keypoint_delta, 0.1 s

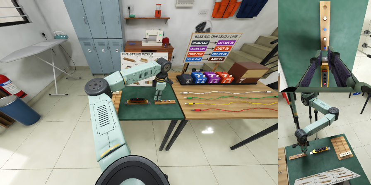R 134 483 489, 0 100 0, 1 0 -100, 18. Base. Camera 548, 0 67 74, 100 0 0

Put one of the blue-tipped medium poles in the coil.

R504509499501501506502501497
